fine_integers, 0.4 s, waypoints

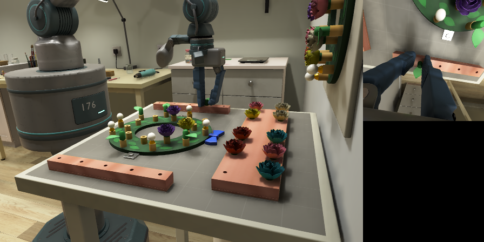R 581 55 831, 0 0 -100, -100 -7 0, 19. Camera 942 -617 1024, -52 80 -31, 84 53 -5
58107,5458,83142,-22969,21415,-17,1942

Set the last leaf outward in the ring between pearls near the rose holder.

58108,5457,83126,-22966,21413,-20,842
